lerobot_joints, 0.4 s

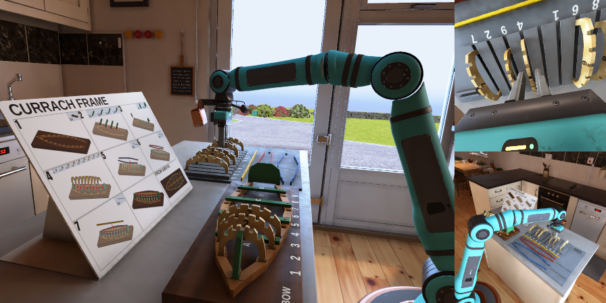R joints 23 16 82 0 82 -20, 767 -292 72, 0 0 -100, 5 100 0, 21. Camera 573 828 309, 15 -96 -23, -99 -16 3
{"j1.pos": 22.5, "j2.pos": 16.4, "j3.pos": 81.7, "j4.pos": 0.2, "j5.pos": 81.9, "j6.pos": -19.7, "grip.pos": 19}

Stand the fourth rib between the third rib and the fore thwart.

{"j1.pos": 22.5, "j2.pos": 16.4, "j3.pos": 82.3, "j4.pos": 0.2, "j5.pos": 81.2, "j6.pos": -19.7, "grip.pos": 19}
